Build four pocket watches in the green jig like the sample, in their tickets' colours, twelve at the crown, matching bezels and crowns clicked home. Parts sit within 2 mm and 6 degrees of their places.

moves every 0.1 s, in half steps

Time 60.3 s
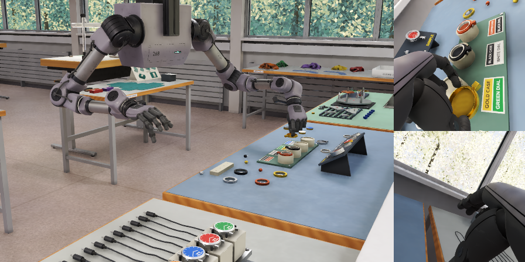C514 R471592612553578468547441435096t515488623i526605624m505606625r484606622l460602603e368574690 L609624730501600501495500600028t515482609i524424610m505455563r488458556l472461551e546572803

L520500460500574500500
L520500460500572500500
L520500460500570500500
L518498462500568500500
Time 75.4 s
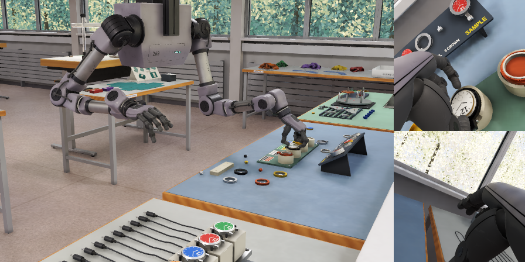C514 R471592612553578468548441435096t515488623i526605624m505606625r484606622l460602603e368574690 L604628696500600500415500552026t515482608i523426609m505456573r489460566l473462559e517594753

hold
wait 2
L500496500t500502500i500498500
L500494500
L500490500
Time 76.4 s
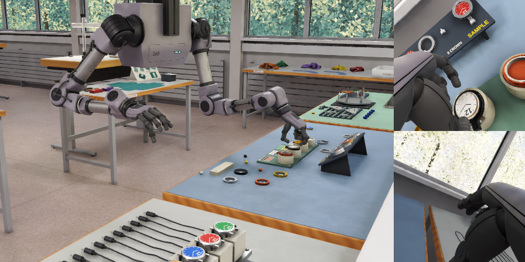C514 R471592612553578468548441435096t515488623i526605624m505606625r484606622l460602603e368574690 L604625696500600500415500552029t515484608i524424609m505456574r489460566l473463559e518594753

L521500512500480500500
L536500524500466500500
L549498531500454500500
L559500538500444500500
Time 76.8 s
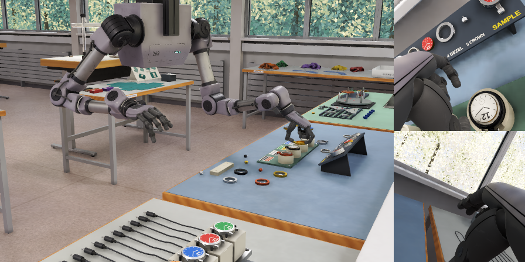C514 R470592612553578468548441435096t515488623i526605624m505606625r484606622l460602603e368574690 L611625701500600500405500530029t515484608i524424609m505456574r489460566l473463559e522593753

L564500542502438500500
L566500545502434498500
L566500545500436498500
L566500545500436500500
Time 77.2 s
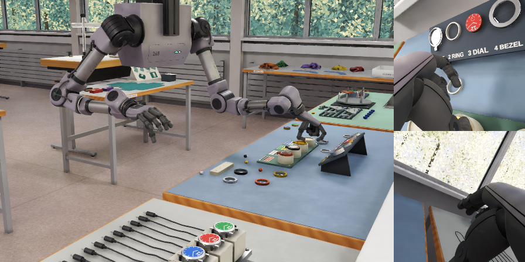C514 R471592612553578468548441435096t515488623i526605624m505606625r484606622l460602603e368574690 L625625710500600500402500482029t515484608i524424609m505456574r489460566l473463559e533589749

L566498543502436500500
L559498536502444498500
L547500531502454498500
L532500523500470500500
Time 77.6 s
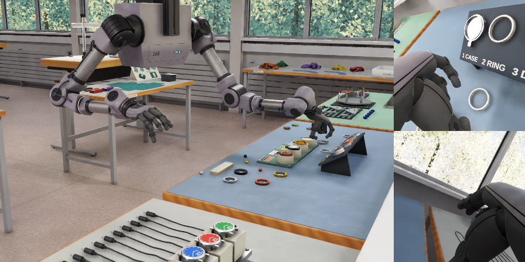C514 R471592612553578468547441435096t515488623i526605624m505606625r484606622l460602603e368574690 L638625719500600500417500444029t515484608i524424609m505456574r489460566l473463559e545581744

L519500514500482500500
L508500505500490500500
hold
L500500500
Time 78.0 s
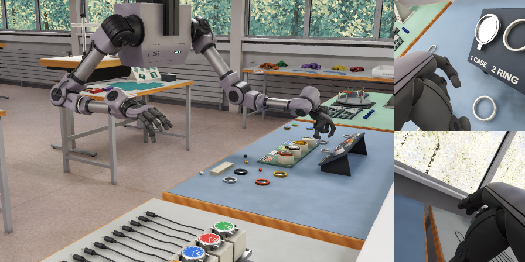C514 R471592612553578468548441435096t515488623i526605624m505606625r484606622l460602603e368574690 L641625720500600500423500436029t515484608i524424609m505456574r489460566l473463559e548579742

hold
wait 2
L505522494
L509542491
L509550489
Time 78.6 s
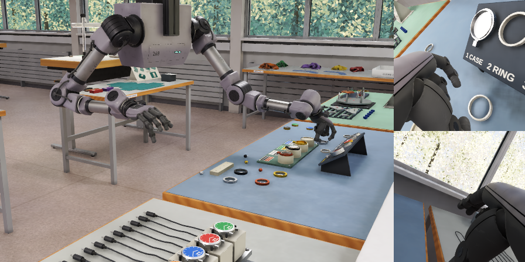C514 R471592612553578468548441435096t515488623i526605624m505606625r484606622l460602603e368574690 L642630720500600500423500436029t515484608i524424609m505456574r489460566l473463559e549578741

L507548489
L505536492
L502524498
L500512500
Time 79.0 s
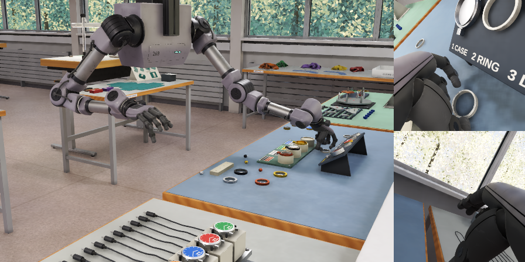C514 R471592612553578468548441435096t515488623i526605624m505606625r484606622l460602603e368574690 L643638718500600500423500436029t515484608i524424609m505456574r489460566l473463559e551575737

L500508502
hold
L500502500
hold
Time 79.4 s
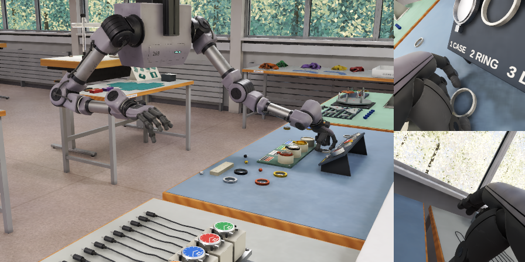C514 R471592612553578468548441435096t515488623i526605624m505606625r484606622l460602603e368574690 L643639718500600500423500436029t515484608i524424609m505456574r489460566l473463559e551575737

hold
Lt501499500i500502500
Lt501496500i500505500
hold
Lt500495500i500505500
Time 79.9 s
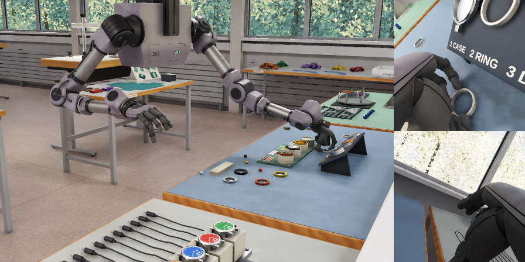C514 R471592612553578468548441435096t515488623i526605624m505606625r484606622l460602603e368574690 L643639718500600500423500436024t516481608i523428609m505456574r489460566l473463559e551575737

Lt500496500i500505500
Lt500500501i500501500
Lt501498500i500503499m500500498r500500499l500500499
Lm500500497r500500497l500500497
Lt501496499i500504499m500500497
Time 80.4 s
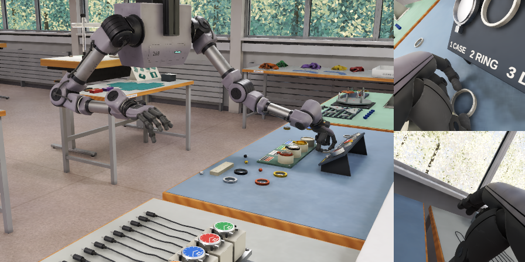C514 R471592612553578468548441435096t515488623i526605624m505606625r484606622l460602603e368574690 L643639718500600500423500436022t516480609i523430609m505456572r489460565l473463558e551575737

Lt500496499m500500497r500500497l500500497
Lm500500497r500500497
Lm500500497l500499498
Lm500500497r500499498
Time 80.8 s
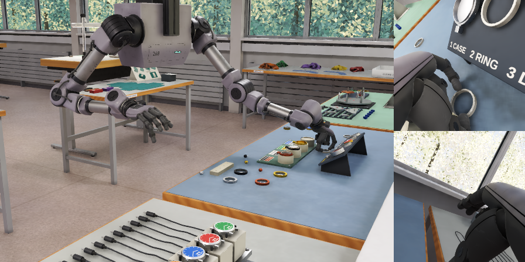C514 R471592612553578468548441435096t515488623i526605624m505606625r484606622l460602603e368574690 L643639718500600500423500436022t515480609i523430609m505456568r489460561l473462555e551575737

L500500500
L500496500
L500490500
L500482500
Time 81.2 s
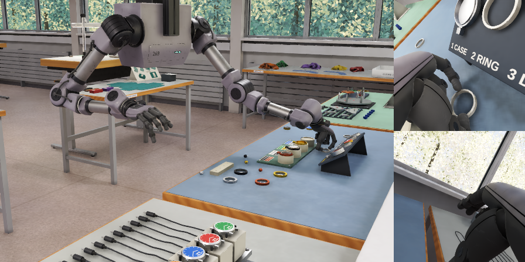C514 R471592612553578468548441435096t515488623i526605624m505606625r484606622l460602603e368574690 L643637718500600500423500436022t515480608i523430610m505456567r488459560l473462554e550575737

L498472502
L484458500
L466450499
L438452496
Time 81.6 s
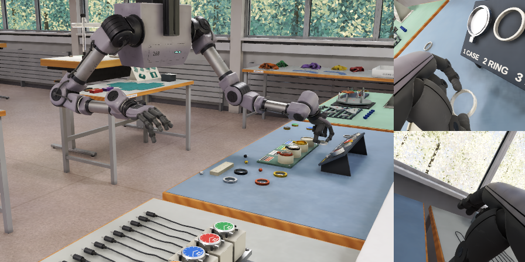C514 R471592612553578468548441435096t515488623i526605624m505606625r484606622l460602603e368574690 L638628718500600500423500436022t515480608i523430610m505456567r488459560l473462554e547579740

L416460494502502500500
L406478495
L408492495
L432500495
